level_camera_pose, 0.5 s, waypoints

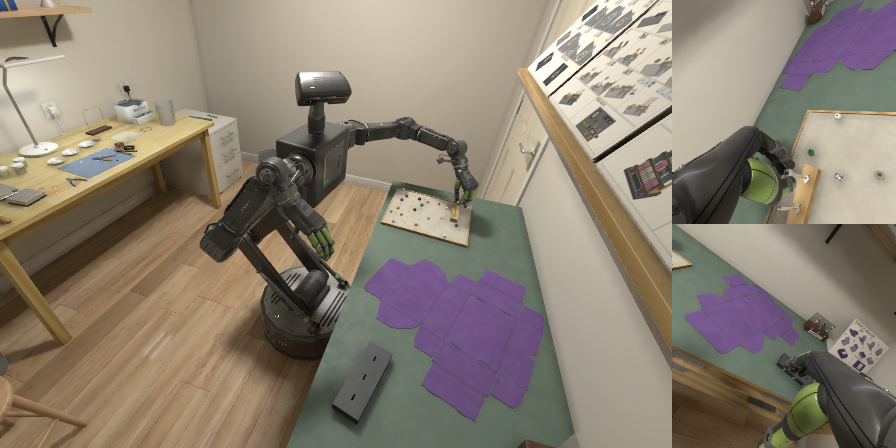R -31 585 681, 0 100 0, 89 0 -45, 96, tips 15 -12 123, 21 106 124, 4 106 125, -13 107 122, -28 104 102. L 575 731 1179, 1 100 0, -47 0 88, 7, tips 14 -33 125, 24 -55 125, 6 -56 125, -10 -42 58, -21 -41 52. Base. Camera 835, 4 60 80, 100 -6 0
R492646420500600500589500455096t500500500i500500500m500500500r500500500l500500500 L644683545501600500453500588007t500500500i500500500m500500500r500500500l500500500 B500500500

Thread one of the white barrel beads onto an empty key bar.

L644680545501600500453501588000t500492498i499503499m500504499r500501500l501501501
